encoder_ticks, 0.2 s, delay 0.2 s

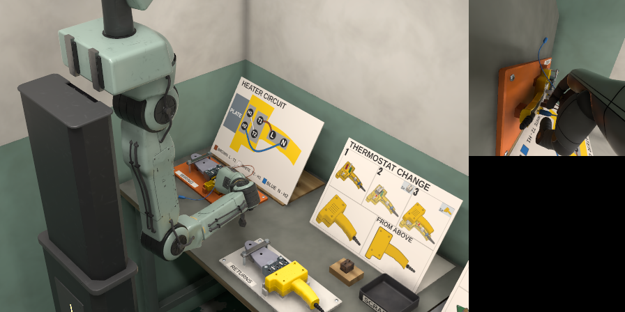R joints -9 -2 89 66 -53 -148, 577 236 63, 82 30 -48, -32 95 3, 9, tips 21 35 129, 24 75 131, 8 53 82, -14 50 72. Torso joints 739. Camera -674 -1139 1396, 56 62 -55, 74 -67 -1
1950,2025,3056,2796,1443,366,9,21,35,129,24,75,131,8,53,82,-14,50,72,739

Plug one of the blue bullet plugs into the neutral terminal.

1949,2031,3066,2762,1426,414,7,22,38,128,24,75,130,8,53,88,-14,49,79,739
